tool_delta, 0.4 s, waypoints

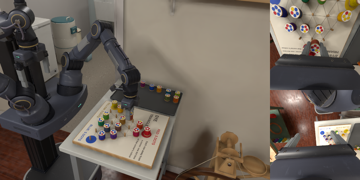R -368 420 716, 0 100 0, 35 0 94, 110. L -1 689 819, 0 100 0, 37 0 93, 32. Base. Camera 791, 2 55 84, 100 -4 0

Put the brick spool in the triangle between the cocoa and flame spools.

R500500500 L496487514500500501492 B500500500
